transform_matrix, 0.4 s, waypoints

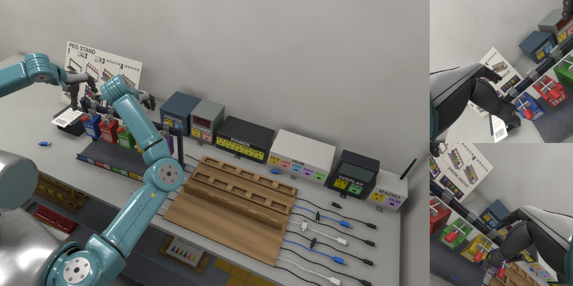R 631 -76 261, 6 -1 -100, 100 1 6, 96, tips 15 -10 124, 21 104 125, 4 104 126. L 633 163 268, 9 2 -100, -100 3 -9, 96, tips 15 10 123, 21 -101 126, 4 -104 126. Base. Camera -59 -583 948, 68 23 -70, 36 -93 5
right matrix: -0.007 0.998 0.058 0.631 1.000 0.008 -0.012 -0.076 -0.012 0.057 -0.998 0.261; gripper: 0.096; thumb: 0.015 -0.010 0.124; index: 0.021 0.104 0.125; middle: 0.004 0.104 0.126
left matrix: -0.029 -0.996 0.089 0.633 -0.999 0.031 0.020 0.163 -0.023 -0.088 -0.996 0.268; gripper: 0.096; thumb: 0.015 0.010 0.123; index: 0.021 -0.101 0.126; middle: 0.004 -0.104 0.126
base: 0.000 0.000 0.000

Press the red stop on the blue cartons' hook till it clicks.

right matrix: -0.009 0.999 0.053 0.631 1.000 0.009 -0.001 -0.075 -0.002 0.053 -0.999 0.253
left matrix: -0.003 -0.999 0.050 0.632 -1.000 0.003 0.001 0.158 -0.002 -0.050 -0.999 0.253; thumb: 0.015 0.011 0.124; index: 0.021 -0.103 0.125
